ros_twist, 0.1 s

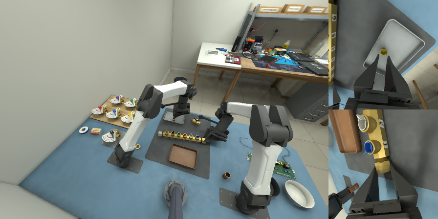R 320 -113 26, -51 25 -82, 86 10 -50, 31. L 426 111 53, -2 1 -100, 94 34 -1, 20. Camera -83 24 645, 66 21 -72, 30 -95 0

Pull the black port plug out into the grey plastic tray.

right_twist: {linear: {x: 0.000, y: 0.000, z: 0.000}, angular: {x: 0.00, y: 0.00, z: 0.00}}
right_gripper: {position: 0.021}
left_twist: {linear: {x: -0.165, y: -0.101, z: 0.158}, angular: {x: -0.11, y: -0.17, z: -0.67}}
left_gripper: {position: 0.020}
